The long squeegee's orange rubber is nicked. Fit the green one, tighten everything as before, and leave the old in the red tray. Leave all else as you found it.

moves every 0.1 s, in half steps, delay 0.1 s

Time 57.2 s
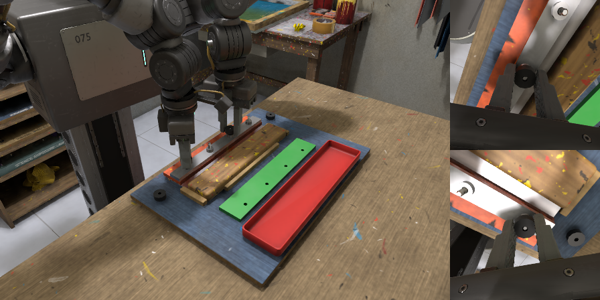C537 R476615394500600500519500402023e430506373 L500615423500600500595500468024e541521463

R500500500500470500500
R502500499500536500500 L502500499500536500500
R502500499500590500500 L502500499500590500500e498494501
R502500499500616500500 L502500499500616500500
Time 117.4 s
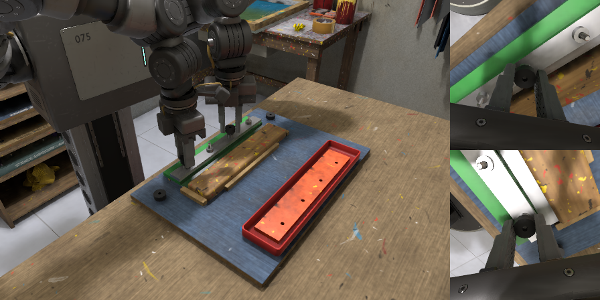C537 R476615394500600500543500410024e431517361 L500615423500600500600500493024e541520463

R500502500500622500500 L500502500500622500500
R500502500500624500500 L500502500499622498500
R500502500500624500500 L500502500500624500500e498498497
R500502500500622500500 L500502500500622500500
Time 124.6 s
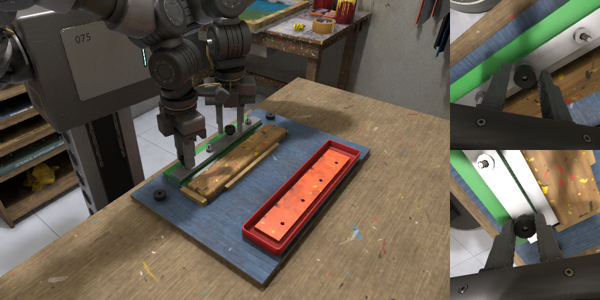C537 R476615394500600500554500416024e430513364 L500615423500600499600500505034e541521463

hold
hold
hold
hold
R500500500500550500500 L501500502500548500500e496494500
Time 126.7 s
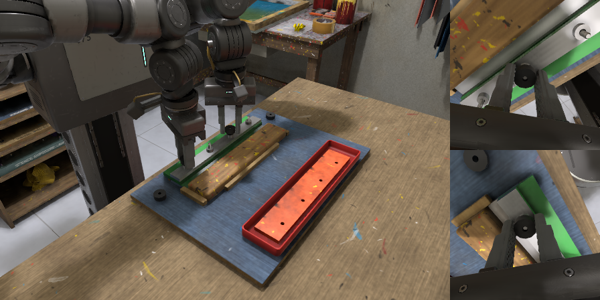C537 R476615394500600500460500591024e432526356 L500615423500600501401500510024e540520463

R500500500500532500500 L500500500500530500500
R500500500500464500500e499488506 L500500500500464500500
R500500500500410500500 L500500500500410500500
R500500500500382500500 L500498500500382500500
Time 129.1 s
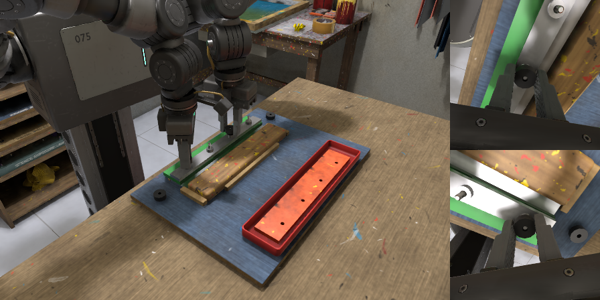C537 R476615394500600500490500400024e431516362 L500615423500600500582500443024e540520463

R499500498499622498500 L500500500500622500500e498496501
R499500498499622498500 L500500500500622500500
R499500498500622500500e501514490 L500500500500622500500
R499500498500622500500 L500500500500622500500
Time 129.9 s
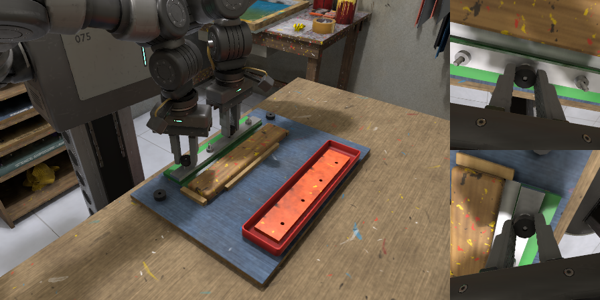C537 R476615394500600500404500528024e432522358 L500615423500600500428500430024e540520462

R499500498500622500500 L500500500500622500500
R499500498500622500500 L500500500500622500500
R499500498500614500510 L500500500500614500510e498496501
R499500498500580500500 L500500500500578500500
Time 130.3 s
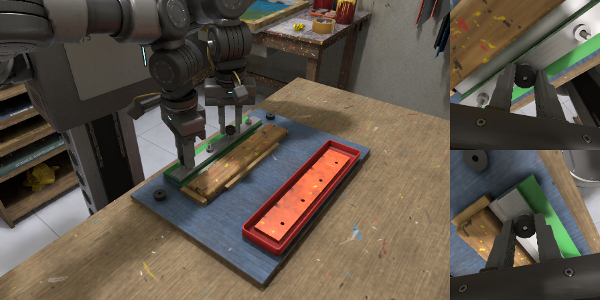C537 R476615394500600500460500592024e432526355 L500615423500600500401500510024e540520462

R499500498500530500500
R499500498500464500500e499490506 L500500500500464500500
R499500503500408500500 L500500500500410500500
R499500503500384500500 L498498501498384501500
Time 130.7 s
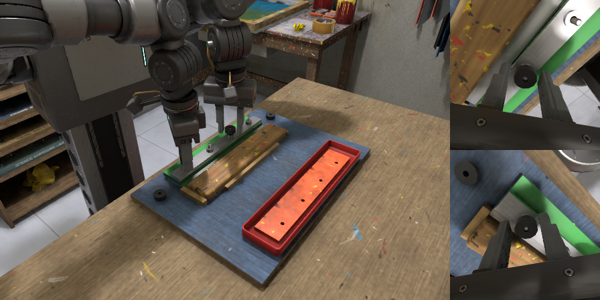C537 R476616394500600500464500593034e432527355 L500616423500600501401500514034e539519462

R500500500500380500500e498482511 L498498501500378500500e501500502
R500500500500378500500 L500500500500378500500
R500498500500378500500 L500500500500378500500
R500500500500380500500 L500500500500380500500e500500500
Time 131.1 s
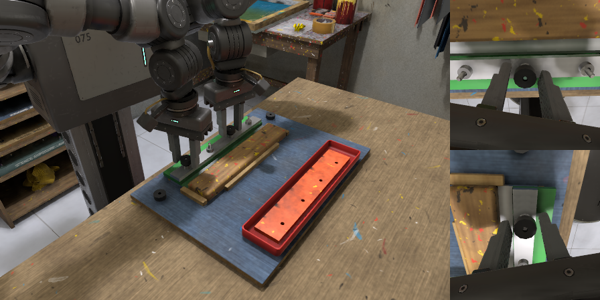C537 R476615394500600500405500532034e432523357 L500615423500600500425500433034e540520463

R500500500500378500500 L500500500500378500500
R500500500500378500500e497480514 L500500500500378500500
R500498500500378500500 L500500500500378500500
R500498500500378500500 L500500500500378500500e497498499
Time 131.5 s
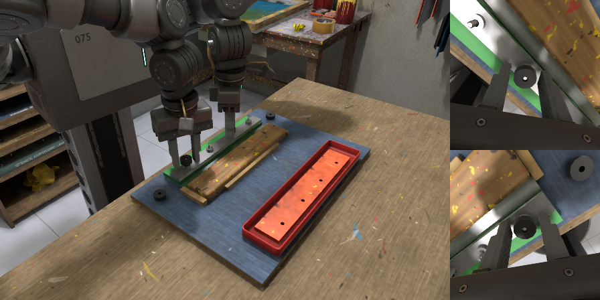C537 R476616394499600500415499447034e432520359 L500615423500600499504499400034e541520463

R500500500500378500500 L500500500500378500500
R498500501500378500500 L498500501500378500500
R498500501502380499500e496480512 L500500500501380502500e499500498
R500500500502378499500 L500500500501378502500
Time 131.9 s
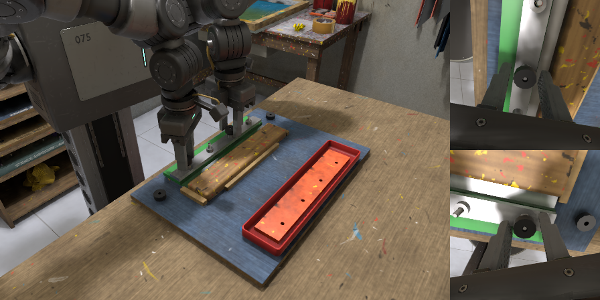C537 R476615394500600500487500401034e431517362 L500616423500600499580499440034e541521463

R500500500500386500466 L500498500500386500466
R500498500500422500500 L498500501500422500500
R500498500500462500500 L500500500500462500500
R500500500500488500500 L500500500500488500500
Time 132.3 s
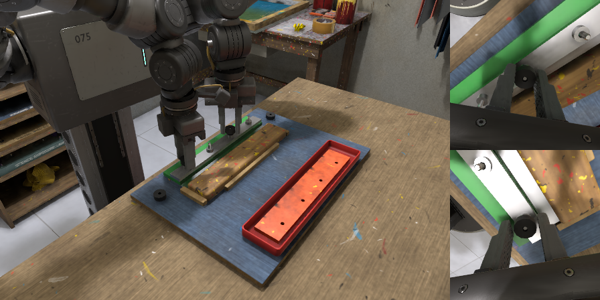C537 R476615394500600500552500414025e431514364 L500615423500600500600500503023e541521462

hold
hold
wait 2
R500500500500548500500 L500500500500548500500e496494500
R500500500500598500500 L500500500500598500500
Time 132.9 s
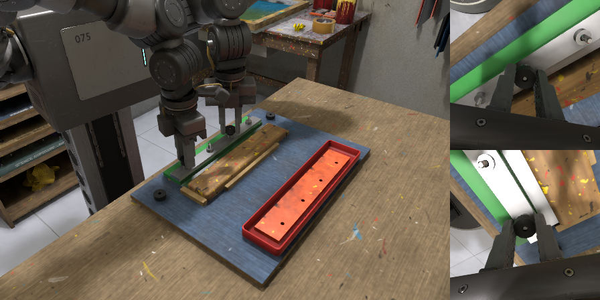C537 R476615394500600500554500416024e431514364 L500615423500600500600500505023e541521463

R500500500500620500500e501514487 L500500500500620500500
R500500500500622500500 L500500500500622500500
R500500500500622500500 L500500500500622500500e497498499
R500500500500622500500 L500500500500622500500
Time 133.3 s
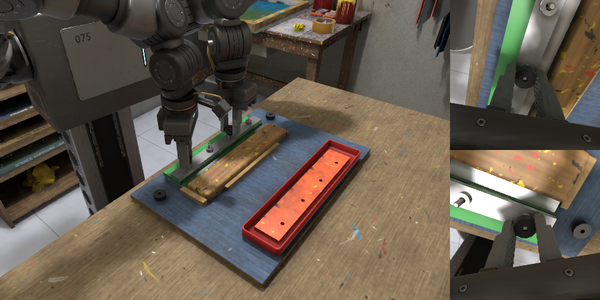C537 R476615394500600500480500402024e431516362 L500615423500600500575500434023e541520463

R500500500500622500500e502514492 L500500500500622500500
R500500500500624500500 L500500500500624500500
R500500500500622500500 L498500501500622500500e497496499
R500500500500622500500 L498500501500622500500
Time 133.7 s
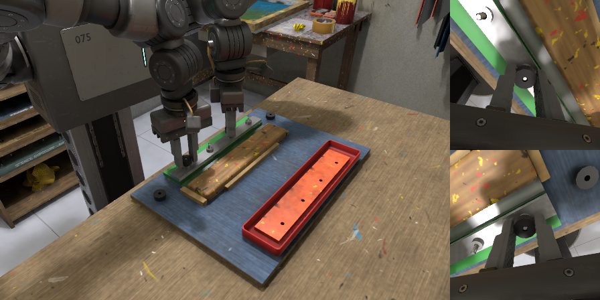C537 R476615394500600500412500453024e431520359 L500615423500600500497500400023e540520463

R500500500500622500500 L498500501500622500500
R500500500500622500500e503514493 L498500501500622500500e499498498
R500500500500622500500 L498500501500622500500
R500500500500622500500 L498500501500622500500e498496501
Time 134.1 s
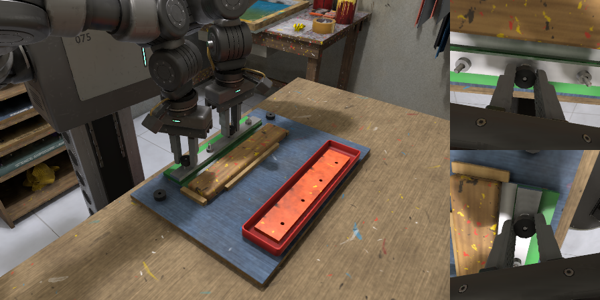C537 R476615394500600500408500539024e432524357 L500615423500600500421500439023e540520462

R500500500500622500500 L498500501500622500500
R500500500500616500510e503512493 L501500502500614500511
R500500500500578500500 L501500502500578500500
R500500500500530500500 L501500502500530500500
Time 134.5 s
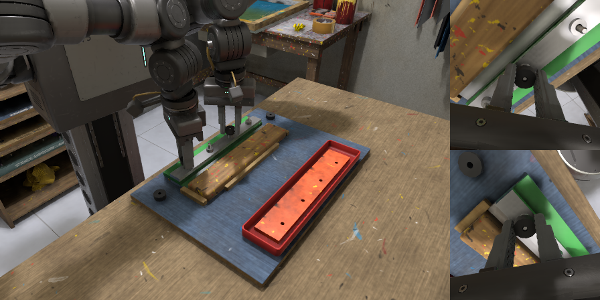C537 R476615394500600500469500595024e432527355 L500616423500600500402500520023e540520462

R500500500500464500500 L500500500500464500500
R499500498500410500500 L499500498500410500500e501498502
R498500501500382500500 L500500500500384500500
R498500501500376500500e498482511 L498498501500378500500e499498503
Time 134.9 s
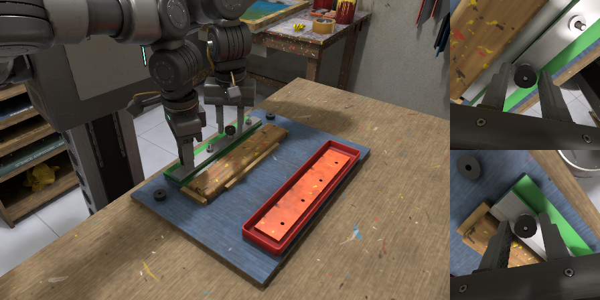C537 R476616394500600500455500589034e432526355 L500616423500600500400500504034e540520462

R500500500500378500500 L498498501500378500500
R500500500500380500500 L500500500500378500500
R500500500500378500500e499482513 L500500500500376500500e501500502
R500500500500380500500 L500500500500380500500
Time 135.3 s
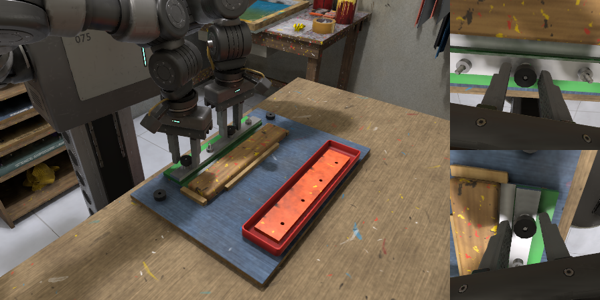C537 R476616394500600500402500521034e432523357 L500615423500600500434500425034e540520463

R498498501500378500500 L500500500500380500500
R498498501500378500500 L500500500500378500500e500500500
R500500500500378500500e498480515 L500500500500376500500
R500500500500378500500 L500500500500378500500
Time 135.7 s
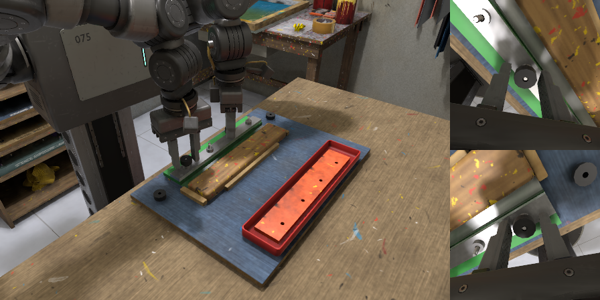C537 R476616394500600500421500439034e431520359 L500616423500600500515500401034e541520463

R500500500500378500500 L500500500500380500500
R500500500500378500500 L500500500500378500500e499498498
R500500500502378499500 L499500498500378500500
R500500500502384499466e496482512 L497498499500384500466
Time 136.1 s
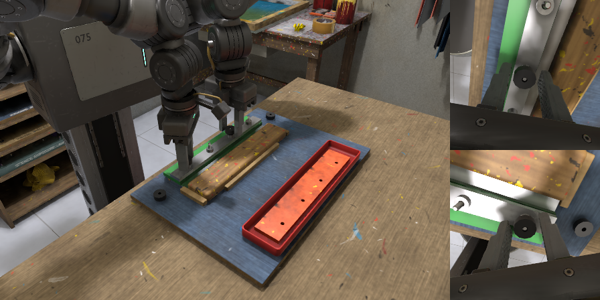C537 R476616394500600500497500400034e431516362 L500616423500600500586500448034e541521463

R500500500500422500500 L498500501500422500500
R500498500
R500500500500536500500 L500500500501536502500
R500500500499592498500 L500500500501590502500e499498503
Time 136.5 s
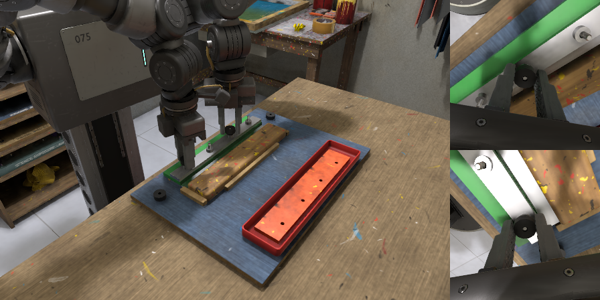C537 R476616394500600500551500414025e431514364 L500615423500600500600500502024e540520462

R500500500500618500500 L500500500500618500500
R500500500500622500500 L500500500500622500500
R500500500500622500500e502512489 L501500502500622500500e501500502
R500500500500622500500 L501500502500622500500
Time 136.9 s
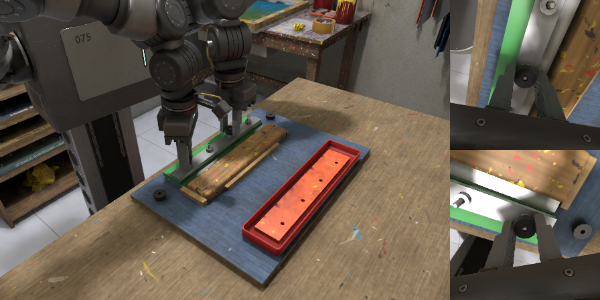C537 R476616394500600500480500402024e431517361 L500616423500600500575500434024e540520462

R500500500500622500500 L501500502500622500500e499496503
R500500500500622500500 L500500500500622500500
R500500500500622500500 L500500500500622500500
R500500500500622500500e502512492 L500500500500622500500e498498501
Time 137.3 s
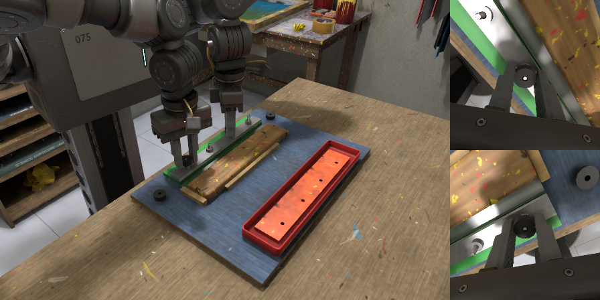C537 R476616394500600500411500454024e431520359 L500616423500600500497500400024e540520462

R500500500500622500500 L500500500500622500500
R500500500500620500500 L500500500500620500500
R500500500500620500500 L500500500500620500500e498496501
R500500500500622500500 L500500500500622500500
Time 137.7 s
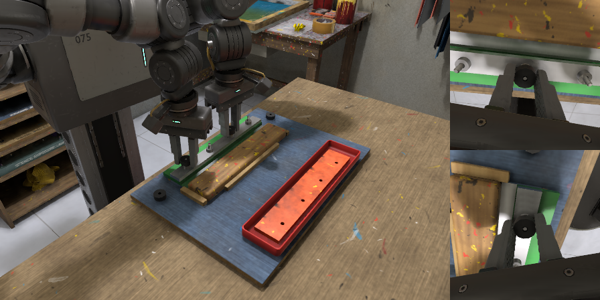C537 R476616394500600500408500538024e432524357 L500616423500600500421500438024e540520462

R500500500500622500500e503512493 L500500500500622500500
R500500500500614500510 L500500500500614500510
R500500500500578500500 L500500500500578500500
R500498500500530500500 L500500500500530500500
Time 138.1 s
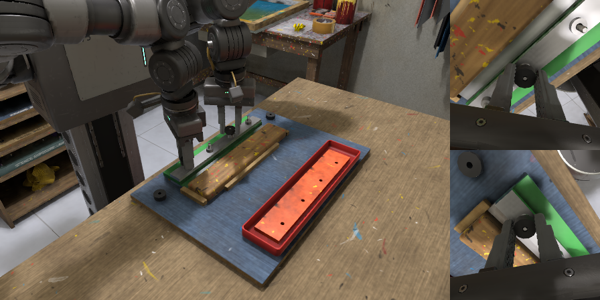C537 R476616394500600500469500595024e432527355 L500616423500600500402500520024e540520462

R500500500500464500500 L500500500500464500500e498496501
R498500501500410500500 L500500500500410500500
R498500501500384500500 L500500500500384500500
R500498500500378500500e498480511 L500500500500378500500e501500502
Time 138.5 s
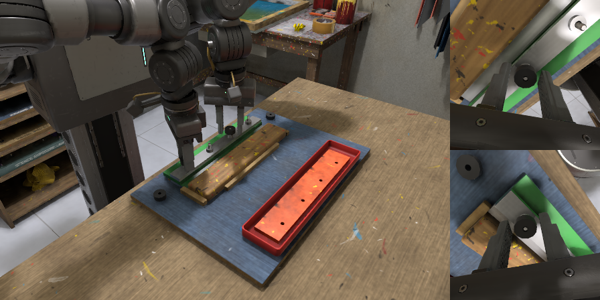C537 R476616394500600500454500589034e432527355 L500616423500600500400500504034e540520462

R500500500500378500500 L500500500500378500500
R500500500500378500500 L500498500500378500500
R500500500500378500500e499480513 L500500500500378500500e500500500
R500500500500378500500 L500500500500378500500
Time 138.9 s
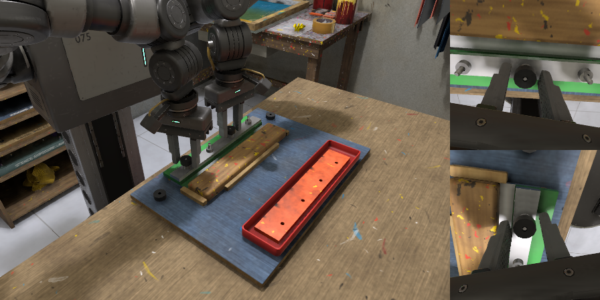C537 R476616394500600500402500522034e432523357 L500616423500600500433500426034e540520463

R498500501500376500500 L498500501500378500500
R500498500499378498500 L498500501500380500500e500500500
R500500500499380498500 L500500500500378500500
R500500500500380500500e497480514 L500498500500378500500
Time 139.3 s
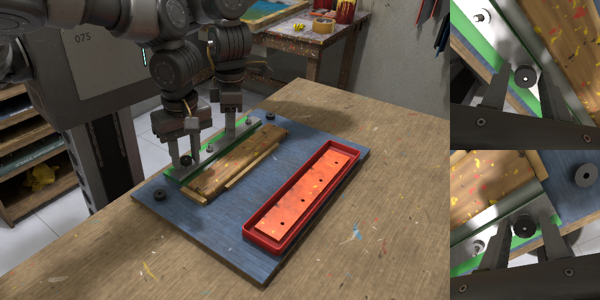C537 R476616394500600500422500438034e432520360 L500616423500600500515500401034e541520463

R500500500500380500500 L500500500500380500500
R500498500500378500500 L500500500500378500500e499500498
R500498500500378500500 L500500500500378500500
R499500498500384500466 L500498500500384500466
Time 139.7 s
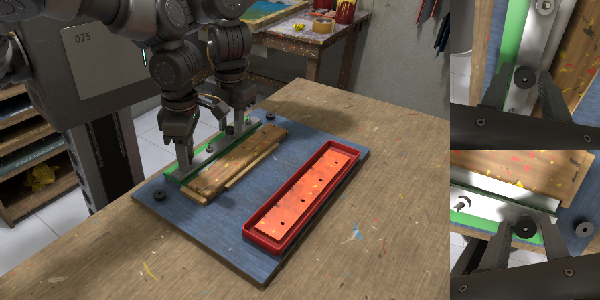C537 R476616394500600500497500400034e431516362 L500616423500600499586500448034e541521462

R498500501500420500500e496488509 L500500500501420502500
R498500501500462500500 L500500500501462502500
R500500500500488500500 L500500500500488500500
hold
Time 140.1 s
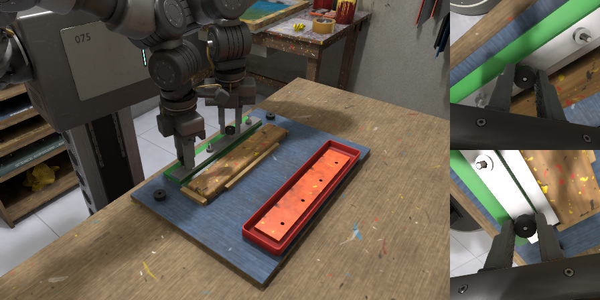C537 R476616394500600499553499415024e431514364 L500616423500600500600500504024e541521462

hold
hold
hold
R500500500500550500500 L500500500500550500500e497492502
R500500500500598500500 L500500500500598500500
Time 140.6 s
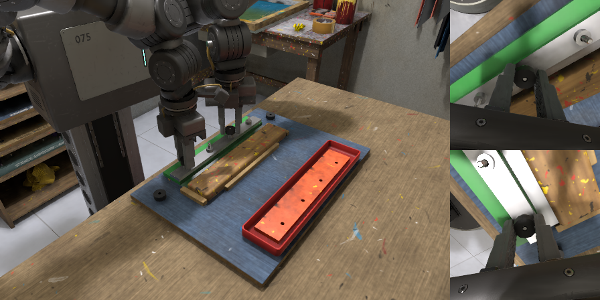C537 R476616394500600500551499414023e431514364 L500616423500600500600500503024e541521462

R500500500500620500500 L499500498500620500500
R500500500500622500500e501514487 L499500498500622500500e500500500
R502500499500620500500 L499500498500620500500
R502500499500622500500 L499500498500622500500e498496501
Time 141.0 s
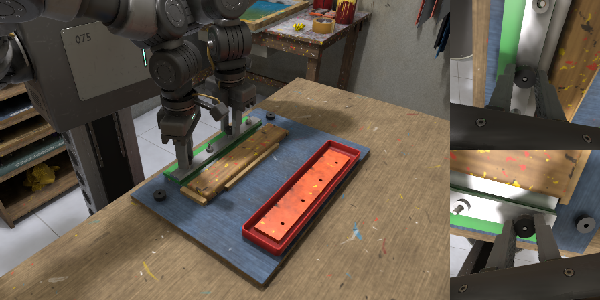C537 R476616394500600500469500405023e431517362 L500616423500600500568500426024e540521463

R502500499500622500500 L499500498500622500500
R500500500500622500500e502514489 L498500501500622500500
R500500500500622500500 L498500501500622500500
R500500500500622500500 L498500501500624500500e497496499
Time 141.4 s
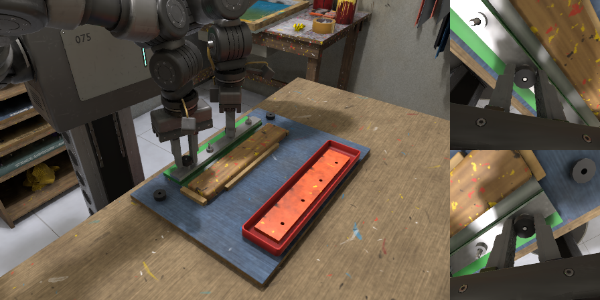C537 R476616394500600500407500463023e432520359 L500616423500600500487500401024e540520463

R499500498500622500500 L498500501500622500500
R499500498500622500500e502514492 L498500501500622500500
R499500498500622500500 L498500501500622500500
R499500498500624500500 L499500503500622500500e498498501
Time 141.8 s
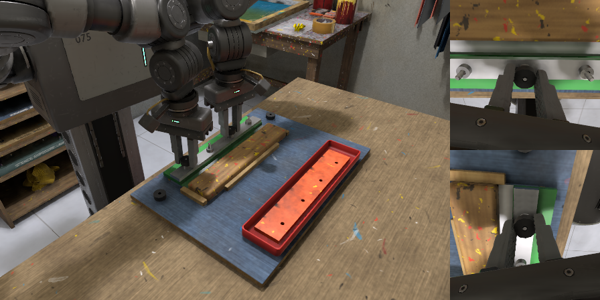C537 R476616394500600500412500548023e432524357 L500616423500600500415500447024e540520462

R499500498500622500500 L499500503500622500500
R499500498500616500511e501510494 L499500503500616500510
R499500498500578500500 L501500502500578500500
hold
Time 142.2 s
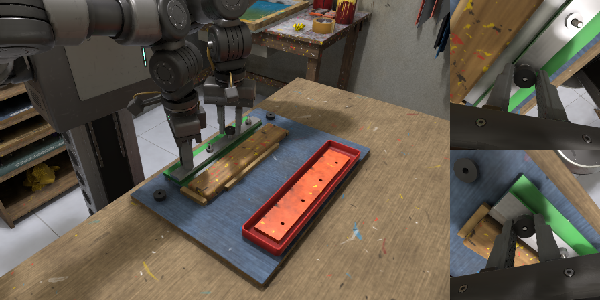C537 R476616394500600500477500597026e432527355 L500616423500600500404500527034e540520462

R498500501500466500500 L500500500500466500500
R499500503500414500500 L500500500500414500500e497498499
R501500502500388500500 L500500500500388500500
R500500500500384500500 L500500500500384500500
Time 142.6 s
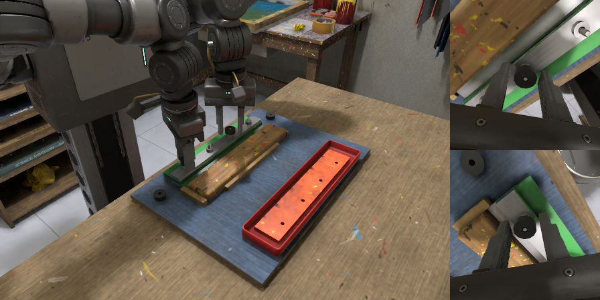C537 R476616394500600500447500585034e432526355 L500616423500600500400500495034e540520462

R500500500500382500500 L498500501500382500500e500500500
R500500500500384500500 L500500500500384500500
R500498500500384500500e496478512 L500500500500384500500
R498500501500382500500 L500500500500382500500
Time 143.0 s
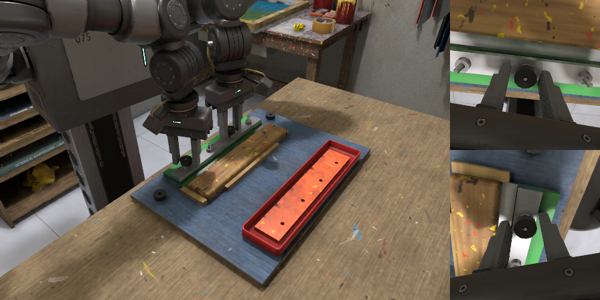C537 R476616394500600500401500517034e432524357 L500616423500600500437500422034e540520462

R498500501500384500500 L500500500500384500500e497498499
R500500500500384500500 L500500500500384500500
R500498500500384500500 L500498500500384500500
R500500500500384500500e496482512 L500500500500384500500e500500500
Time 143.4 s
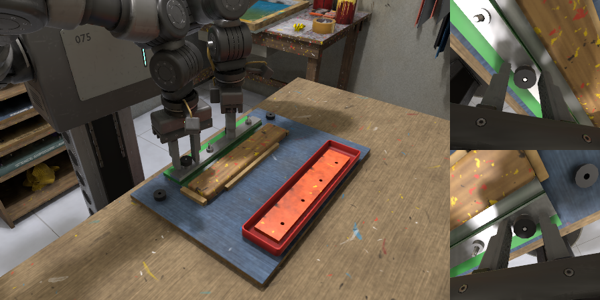C537 R476616394499600500422499437034e432520359 L500616423500600500516500401034e540520463

R500500500502384499500 L500500500500384500500
R500500500502390499466 L498500501500390500465
R499498498500426500500 L498500501501426502500
R500500500500464500500 L500500500500464500500
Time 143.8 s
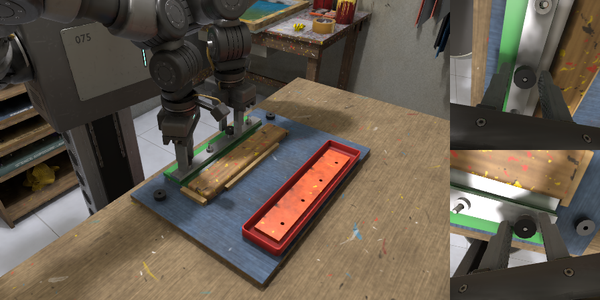C537 R476616394500600500490500401034e431517361 L500616423500600500581500442034e540521462

R500500500500488500500 L500498500500488500500
hold
L499498498
hold
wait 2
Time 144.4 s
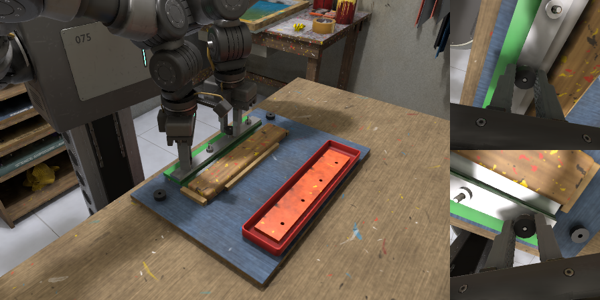C537 R476616394500600500499500400024e431517362 L500616423500600500587500450023e541521462

hold
R500500500500538500500e500500500 L499498498500538500500e497494499
R500500500500576500500 L499498498500576500500
R500500500499594498500 L499498498500594500500
R500500500500592500500 L499498498500592500500e498496501
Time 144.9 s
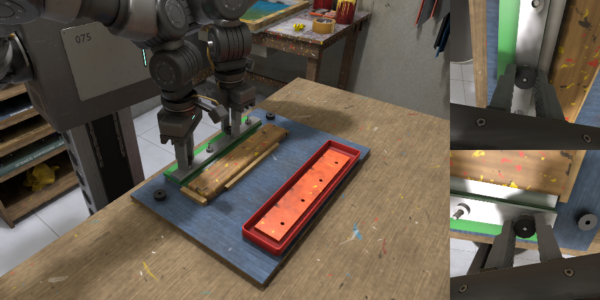C537 R476616394500600500465500406024e431517361 L500616423500600500564500424023e540521462

R500500500500574500500 L499498498500574500500
R500500500500554500500 L500498500500556500500
R500500500500546500500 L498498501500548500500
R500500500500544500500e501500502 L498498501500544500500
